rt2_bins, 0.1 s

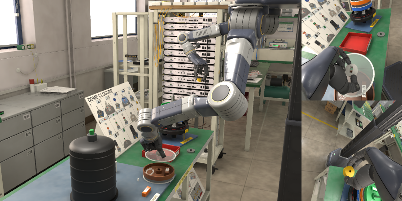R 410 -363 287, 0 0 -100, -95 32 0, 24, tips 15 25 125, 24 64 125, 6 64 126, -10 43 56, -22 42 51. L 373 240 81, -27 -26 -93, -68 74 -1, 19, tips 17 -23 107, 17 -69 108, 6 -45 63, -11 -43 56, -22 -42 51. Base. Camera -111 1341 611, 42 -87 -25, -90 -44 0

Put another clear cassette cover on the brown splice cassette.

0 128 128 128 128 128 128 232 128 128 128 128 128 128 128 128 128 128 128 128 128 128 128 128 129 127 128 128 129 244 128 128 128 128 128 128 128 128 128 128 128 128 128 128 128 128 128 128
